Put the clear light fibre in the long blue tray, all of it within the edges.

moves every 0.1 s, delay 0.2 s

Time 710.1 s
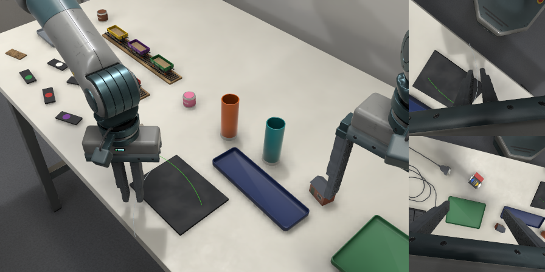C544 R557628339500600500427500569128e542573256 L463678389500600500400500502016e408584447

hold
hold
hold
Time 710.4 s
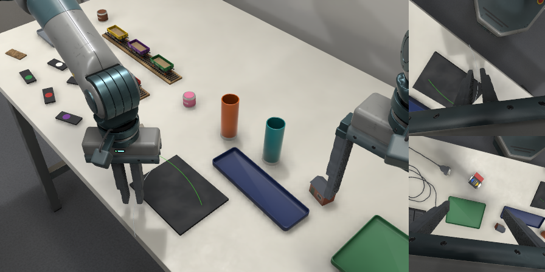C544 R557628339500600500427500569128e542573256 L463679389501600500400501502016e408585447

L498506500
L498512500500500501500
L498516500
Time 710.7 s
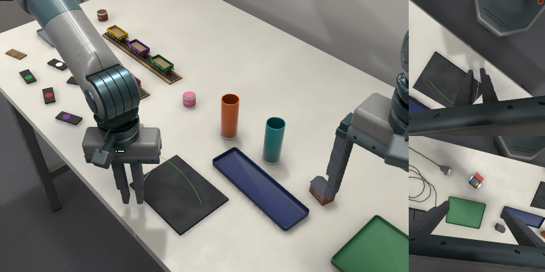C544 R557628339500600500428500569128e542573256 L463679389501600500400501502016e408585447

L499516500
L499513500
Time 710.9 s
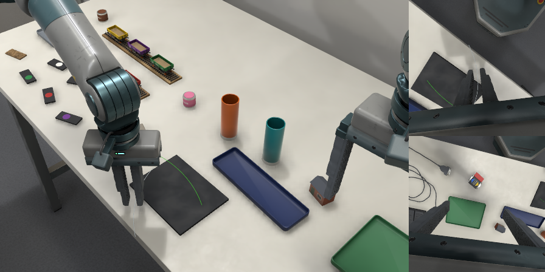C544 R557628339500600500428500569128e542573256 L463681389500600500400500502016e408586447

L499510500
L499506500
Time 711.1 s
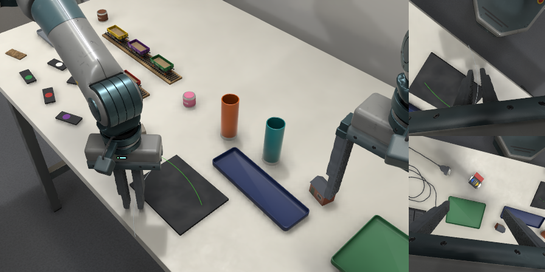C544 R557628339500600500428500569128e542573256 L463683389499600500400499502016e409587447

hold
hold
